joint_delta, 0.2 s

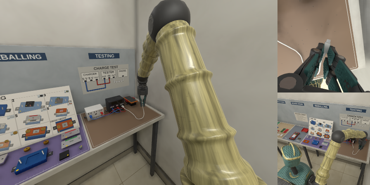R joints 149 9 -23 92 5 -57 6, 734 -511 86, -1 0 -100, -54 -84 1, 11. Torso joints 409. Base. Camera 126 -53 475, 77 -53 -36, -57 -82 0

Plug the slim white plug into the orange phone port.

R483533538452457483399489 B500500500
